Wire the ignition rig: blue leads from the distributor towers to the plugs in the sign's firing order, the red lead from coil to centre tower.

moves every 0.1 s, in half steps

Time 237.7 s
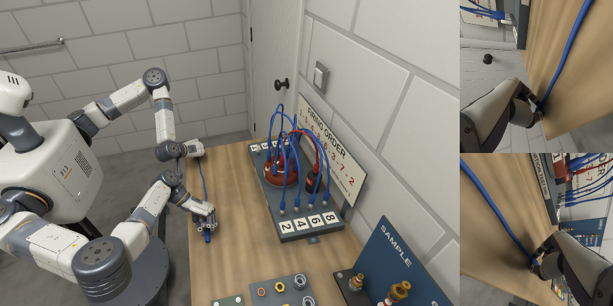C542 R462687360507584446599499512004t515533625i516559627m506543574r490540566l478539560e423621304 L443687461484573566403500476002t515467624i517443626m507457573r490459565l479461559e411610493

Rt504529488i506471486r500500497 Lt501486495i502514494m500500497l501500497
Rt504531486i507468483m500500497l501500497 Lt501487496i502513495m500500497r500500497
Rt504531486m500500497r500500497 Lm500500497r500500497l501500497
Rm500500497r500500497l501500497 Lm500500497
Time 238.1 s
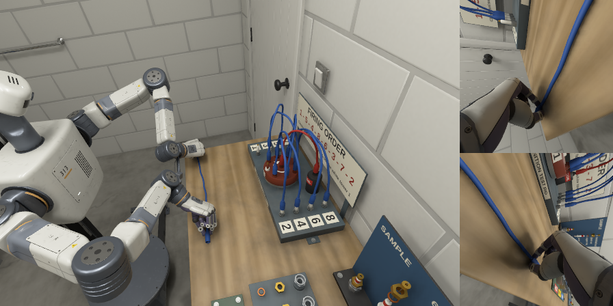C542 R462687360507584446599499512002t515534624i516558626m506544570r490540562l479539557e423621304 L443687460484573566403500476003t515468624i516443625m507457569r490459561l479461555e411610493

Rm500500497r500500497 Lm500500497r500500497l500500498
Rm500500497r500500497l500500498 Lm500500497l500500498
R499502498501500502500m500500497r500501497l500500498
R500494496509498504500 L499494503492500498500m500500497r500499498l500499498
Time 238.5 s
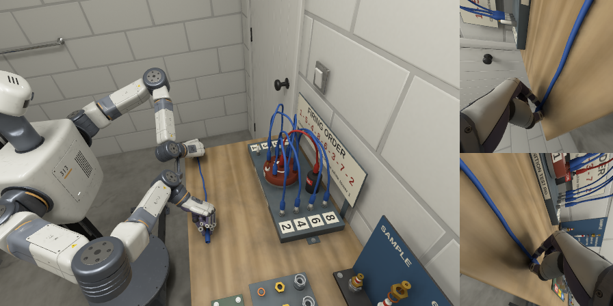C542 R462687360507584447599500512002t515534624i516558626m506544567r490540558l479539554e423621304 L443687461484574566403500476003t515468624i516443625m507456566r490460559l479461553e411610493

R500486493518498503500m500500497r500501498l500501498 L499486505482502497500
R499478491527498495500t503528488i506472486m500500497 L497480507475502494500
R498474492531500486500t502520493i504479492r499501498 L497478507473502490500t502485495i503514495m500499498r500499499l500499499e457490552
R498468492534502482500t502521492i504478491m500501498l500501499 L497474507470502490500t502481494i503517493e448488557
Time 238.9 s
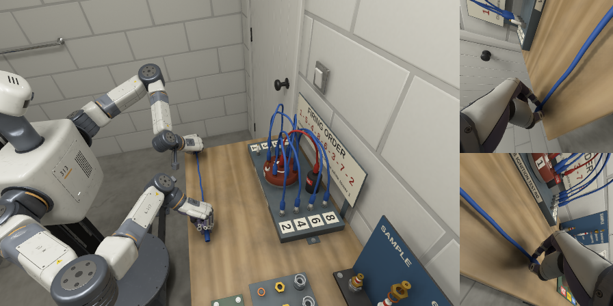C542 R462683359512592464599493513002t515534624i518558626m506544564r490541557l479540552e418621294 L442683461489585552403501477003t515467624i517443625m507456563r490458557l478459552e404608502

R499462494534502482500t503524491i504475489r500501499 L499468505470502490500t502479492i503520491l500499499e446490554
R497450495534504482500t503527489i503472486r500502499l500501499 L498460504469502488500t503476490i504523489r499499499
R495442496534504482500t504530487i505469484l500501499 L498452504472502489500t503475489i501526487
R499434498534506482500t504531486i506469484e465490458 L501446502472502489500t504479492i496523489
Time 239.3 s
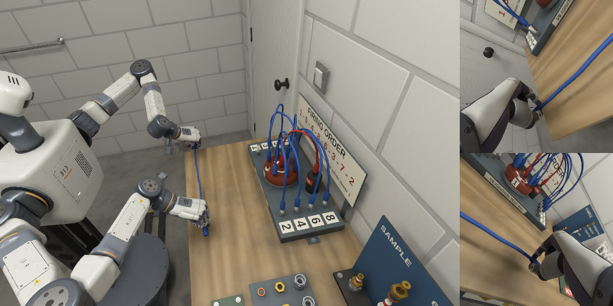C542 R461672359523596487597478507003t515534624i516557626m506545563r490543555l478542551e411621283 L443675461497594534403504478001t513465623i517444625m507455563r490457556l478458551e392607513

R504430502534508482500e471486468 L506444499470500490500t506476490i503526487
R512432512532510483500t504528488i505472486 L517448497470500490500t507472488i504528485
R519436519533512485500t504520493i504479492 L526452493470498490500t506479492i503521490r500499499
R528448527534512487500t503515495i502484494 L537460492470498490500t505487496i501513495m500499499
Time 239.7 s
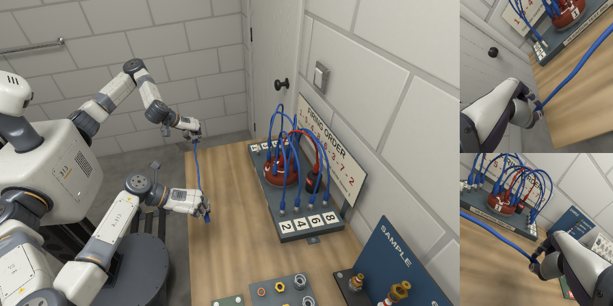C542 R465658363534594507594467493003t514534624i519558626m506545563r490543555l478542551e407619279 L447665459504599513403507476002t515466624i517444625m507455563r490457556l478458551e382607520

R538456533534514487500i501484494 L548468490470498490500t505488496i501512495
R544464539532516488500 L554474489472498491500i502512496
R547470544531518489500e531506535 L561478489472498491500t502487496e502502499
R551470546532518490500e532506541 L567478490472498491500e505500497
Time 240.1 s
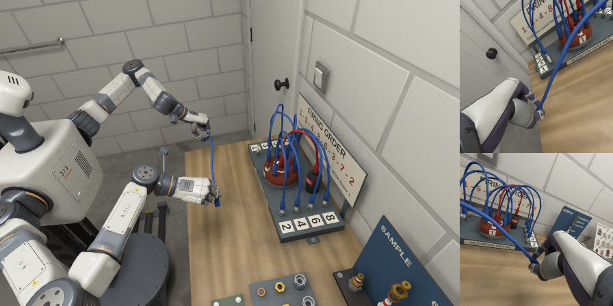C542 R474651371543587524589463474003t515533624i516558626m506545563r490543555l478542551e411621284 L459659456510599493404508473003t518466624i516443626m507454562r490457555l478458551e381608521

R556470546532518490500e532508546 L570478493472496491500t500486495i503515494m500500501e510506497
R558472547532520490500e535512551 L573478493472496491500t500483494i503518493e515508493
R560476550532520490500e535514558 L576480494472496491500t500485495i502516494e516506492
R562478552533520492500e535514563 L578480490470498493500t500486495i502514494e522504487
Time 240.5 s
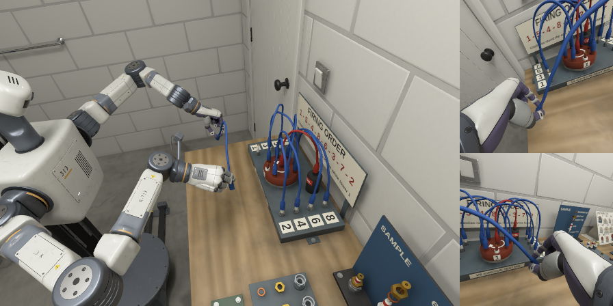C542 R487644382552577536582466454003t515533624i516558626m506545563r490543555l478542551e418623295 L474655454516595473405507469003t517466624i516443626m507454563r490457555l478458551e384609520

R561482554531522493500t504517494i503483493 L578482490470496493500t501483494i503517493
R560486557530522496500t504520493i503480492 L577484489472496491500t501480493i504520491
R558488558530522496500t504523492i504477490 L577488489472496491500t501477491i504523489
R556494557530524496500t503520493i503480492 L575490485470496493500t502474489i505526487
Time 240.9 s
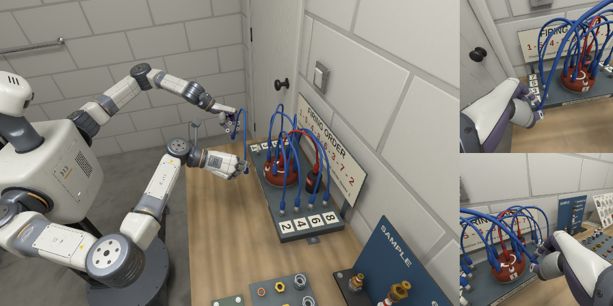C542 R499641394560567543572477435003t516533624i516558626m506545563r490543555l478542551e425626310 L491651451522586455406505466002t517466624i517443625m507454563r490457555l478458551e390611516

R553498557531524498500t503523491i505477490e522514587 L572494484470496493500t502472488i505528486
R549504554529524499500t503526489i505474488e517512586 L567500483471496494500
R548508553528524500500t502524491i503476489e512512586 L562504483471496494500
R544518546527526502500t503526490i505474488e508516586 L557512486474494495500
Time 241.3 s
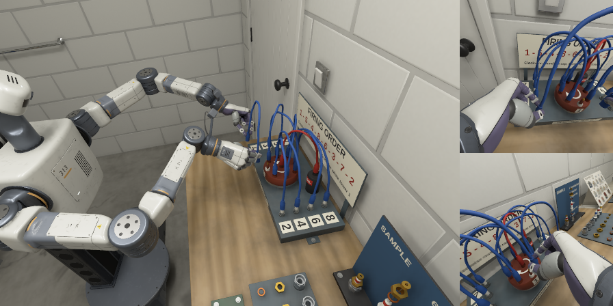C542 R510642405568558545559492420003t516534624i516558626m506545563r490543555l478542551e429629328 L505651447526574438407501462002t516466624i517444625m507454563r490457555l478458551e397615511

R543520537524526502500t503529488i505472486e504516584 L553514491478494495500
R536520520514526501500t503527489i505473487e498510571 L538514498485494495500t502475489i504525487
R527522507506524499500t503523492i504477490e496506556 L525518503t502477491i504524489
R516512500502516499500t502521492i503479491 L513512506499496498500t501480492i503521490
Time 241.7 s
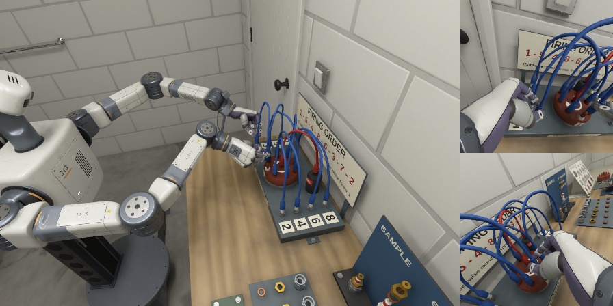C542 R517647409575554538545501410003t516534625i516558626m506545563r490543555l478542551e429631343 L512654447530568433409500459002t516466624i517443625m507454563r490457555l478458551e401619507

R508508498499510498500t502515495i503485494 Lt501488496i502513495m500500499
Li501513495
R499500498500502500500i497484493 Lt501488496
Ri500483494 L500500500
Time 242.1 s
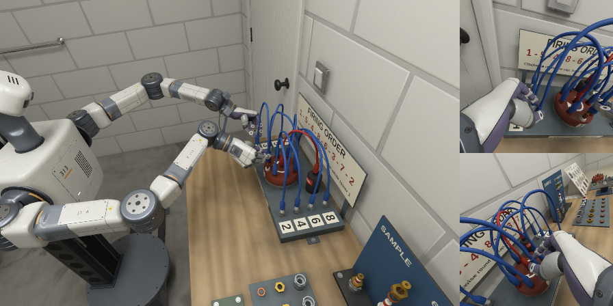C542 R518647409576554535542500409003t516534624i516558626m506545563r490543555l478542551e428632345 L513654447531568433409500458003t516466624i516443625m507454562r490457555l478458551e402620507

hold
hold
hold
hold
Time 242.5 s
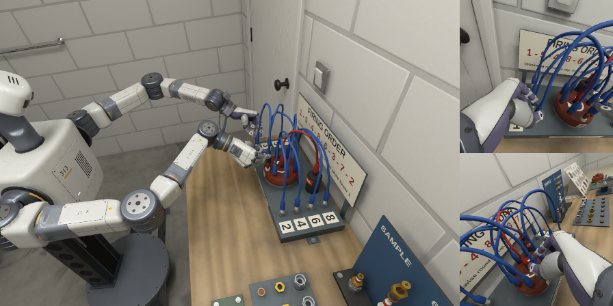C542 R518647409576554535542500409003t516534624i516558626m506545563r490543555l478542551e428632345 L513655447531568433409500458003t516467624i516443625m507454562r490457555l478458551e402620507

R500506500 L502504503
R502510499t502518494i503481492 L504510507t502485495i503515494m500500501
R502514499i504480492 L504512507t502484495i503516494
R502514499t502519494 L501512502
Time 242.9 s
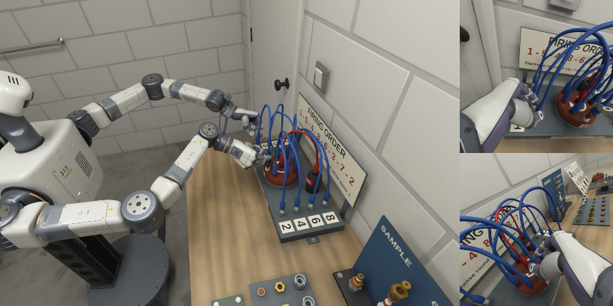C542 R518649409576554535542500409003t516534624i517558626m506545563r490543555l478542551e428633345 L513656448531568433409500458003t516466624i517443625m507454563r490457555l478458551e402621507

R498518501497500499500 L498516501502500496500
R498520501 L497522499504500495500i502517493
R499528503497500499500t502521492i500478490 L497528499504500495500e497502502
R502540503497500502500t502524490i501474487 L499534498503498498500e500506500
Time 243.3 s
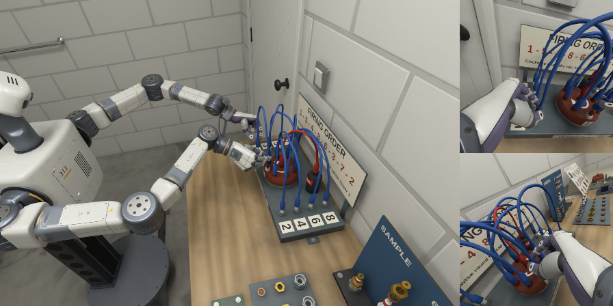C542 R518651409577553534542498409003t518534624i520558626m506545563r490543555l478542551e428634345 L513660448533568435409504458003t517466624i516443625m507454563r490457555l478458551e401622507

R505550504497504507500t501528488i501470485 L500542500503496501500t501482493i503518492e503510498
R510542505499508505500t501527489i502472487 L504548502503494505500t501478491i504522490e505518497
R507544508499512505500t500528488i504471486 L501554502502488508500t500474489i505525488e504516495
R510548508497516507500t500531486i505467483 L503558501503484510500t501472488i506529485e508520493
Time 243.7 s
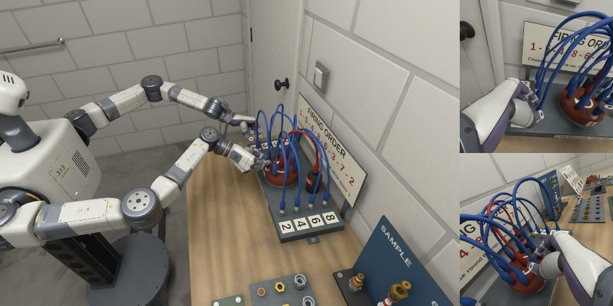C542 R517655409579554529536497407002t519535624i517558626m506545563r490543555l478542551e427635350 L512663448538568437412505453002t518466624i517443625m507454563r490457555l478458551e402623507

R511550510498518508500t501534483i507464480 L504554500503482510500t501469485i506533482e508520493
R513542511500518507500t501537481i506461477 L504554500503480510500t502466483i507536479e508518493
R512538509500514507500 L506548499502486508500
R510530505500508504500i507461477 L506540499500492504500
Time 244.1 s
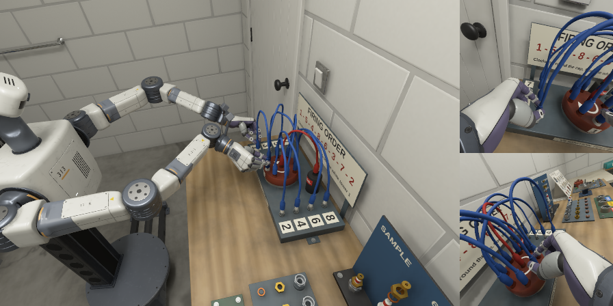C542 R517656409581554520526497403001t519536624i517559626m506545563r490543555l478542551e426636358 L512663448544568442417505444001t518465623i517443625m507454563r490457555l478458551e402625506

R508518502t501536481 L506526499
R505508501501500502500 L506512499501498502500
R505506501 L506510499
hold
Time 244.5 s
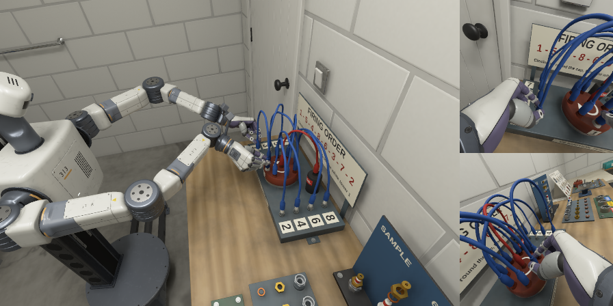C542 R518655409582554520526497403001t517536624i516559626m506545563r490543555l478542551e426636357 L512662448545568442418505443001t517465623i516443625m507454563r490457555l478458551e402625507

hold
hold
L503512501
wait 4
R503506501t502521491i504476490 L503506501t502480492i504521491
R502502499t500502499i500498499 L502502499500500500500t500498499i500502499
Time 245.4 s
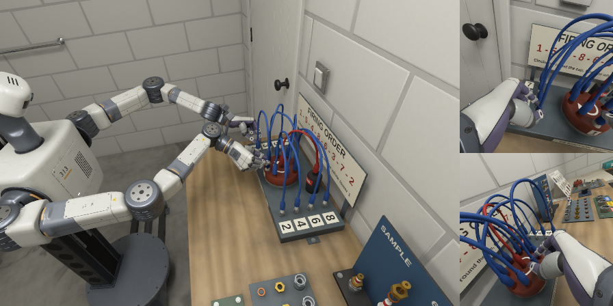C542 R518655409582554520526497403002t517535624i516559626m506545563r490543555l478542551e426635357 L512662448544568442418505443002t517466623i516443625m507454563r490457555l478458551e402625507

Rt500498500i500502500 L502500499t500502500i500498500
Rt500497500i499504500 Lt500504500i500496500
R500500500t499492500i499508499m500500502r500499502l500499501 Lt500507500i500492500m500500502r500501502l500501501
R496498498t499492500i499508499m500499505r500498504l500499504 L499498503t499507501i499492500m500502504r500502504l500501504
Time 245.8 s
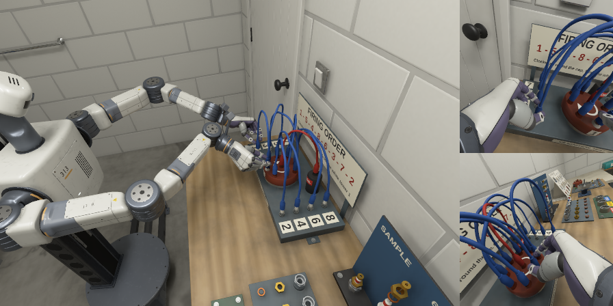C542 R518655409581555520525498403011t516529624i515565626m506545564r490542556l478541551e426635357 L512662448545568442418505443011t517471624i516437625m507455564r490458556l478459551e401625507

R476490487500498500500t499494500i500504499m500497506r500498507l501498506e508496463 L484488519500496500500t499504501i499495500m499502508r500502507l500501503
R451482469500494500500t499499500m500500505r500500505l501500504e514496422 L463474536500492500500m499501504r500500505l501501505
R436470440499486503500m500501504r500500503l500500502e515496381 L441464542497486499500t499499500m500500502r500500502
R433464416499478505500i500499500m500501504r500500502l500500502e506494351 L430460535497480499500m500500502r500500502l500500503
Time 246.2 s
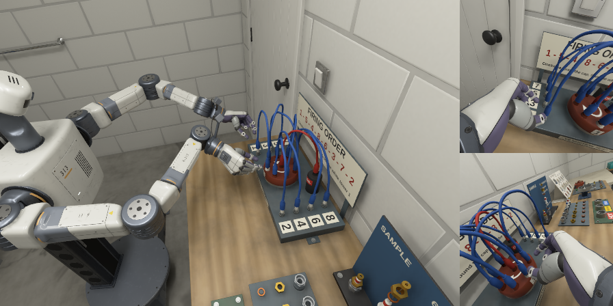C542 R508651401579556525532497405015t515526624i515568625m506544570r490541562l478540556e428635343 L504657455549567445422505437014t516474624i515433625m506456569r490459562l478460557e395623513

R443462394499476505500m500500502r500500502e493490338 L427460523497476499500r500500502l500500502
R451462385499476505500t500494500i500506500m500500502r500500502e479492345 L430460507496476500500t500505500i500495500r500500502
R461466377497476507500t500482500i500518500m500500502r500500502l501500501e462490341 L430460496496474500500t500517500i500483500m500500502r500500502
R467472375497474507500e448488347 L432460487496474500500t500518500i500483500m500500502l501500501
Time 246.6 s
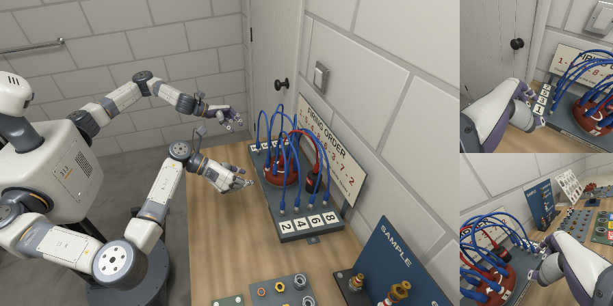C542 R498644378571559538548498412031t515516624i515579625m506544573r490541565l478540558e425633310 L489648456559566453435503424028t515483625i515422626m506457572r490459565l478460558e387621519

R474486371498472508500m500500502r500499501l500500501e431496350 L434470479496472500500i500488500m500500502r500501501
R480500374498472508500r500499501l500499501e417500359 L439478476496470500500m500500502r500501501
R487522393498472508500 L450502474497470502500l500501501
R492536425499472505500 L466524478497472502500
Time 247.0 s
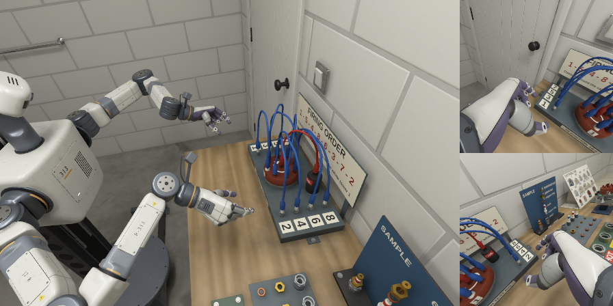C542 R494645355559563550565500424041t515508624i515585625m506544574r490540566l478539559e410633282 L478645452567565464452501412041t515492624i515415626m506457574r490460566l479461560e389619518

R499540459498480504500 L481534488498480501500
R501530483499490503500 L492530495498490501500
R501516497 L499516498
R500506500 L500506500e500492500
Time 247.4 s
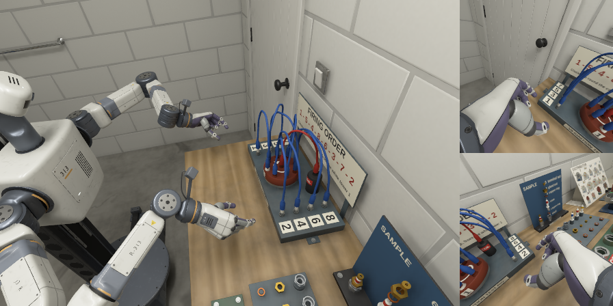C542 R494650351555564554570500428042t515508624i515585625m506544574r490540566l478539559e404635276 L477650451569564468458500409041t515492624i515415626m506457574r490460566l478461560e393621515

L500500500500500500500e500494500
Le500500500
hold
L500502500
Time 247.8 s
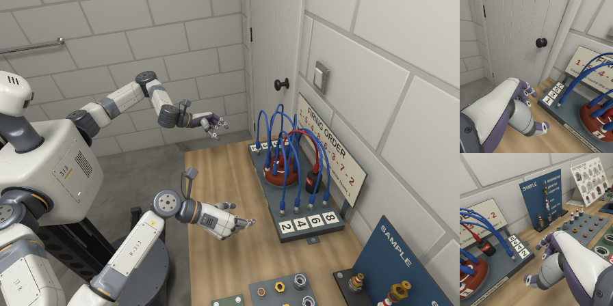C542 R494651351555564554570500428042t515508624i515585625m506544574r490540566l478539559e404635276 L477650451570564468458500409041t515492624i515415626m506457574r490460566l478461560e393620515

hold
hold
hold
hold
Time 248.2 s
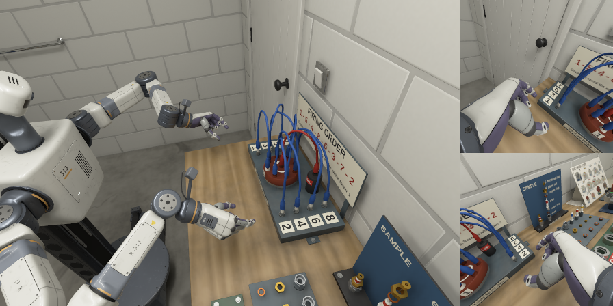C542 R494650351555564554570500428042t515508624i515585625m506544574r490540566l478539559e404635276 L476650451570564468458500409041t515492624i515415626m506457574r490460566l478461560e393620515

hold
hold
hold
hold
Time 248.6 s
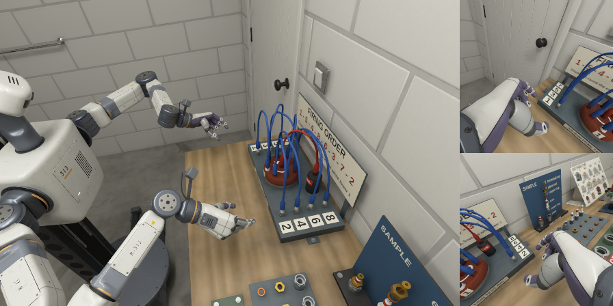C542 R494650351555564554570500428042t515508624i515585625m506544574r490540566l478539559e404635276 L476650451570564468458500409041t515492624i515415626m506457574r490460566l478461560e393620515

done
